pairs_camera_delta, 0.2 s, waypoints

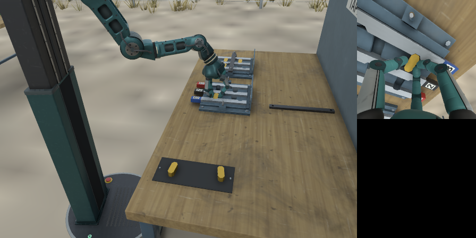R 154 -109 1240, 4 83 55, -97 -10 22, 16, tips 0 -30 152, 8 5 152, -8 4 151. Base. Camera 651, -4 -82 -56

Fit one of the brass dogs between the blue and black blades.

position x=-2 y=-5 z=-3 rotation rx=+0.0 ry=-0.1 rz=+0.1 grip=+24 thumb thumb_x=+0 thumb_y=-12 thumb_z=+1 index index_x=+15 index_y=+9 index_z=+1 middle middle_x=-15 middle_y=+9 middle_z=+1
